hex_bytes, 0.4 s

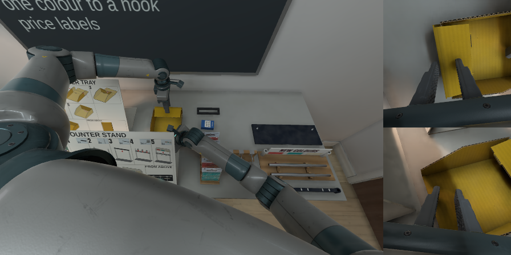R -149 763 372, -61 71 35, 49 0 87, 30. L -132 713 536, 0 100 0, -3 0 -100, 34. Base. Head 23 60. Camera 782, 0 87 50, 100 0 0

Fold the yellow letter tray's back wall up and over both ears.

7FF804803800800800C347FC7F7831800800800BBA800800800800800
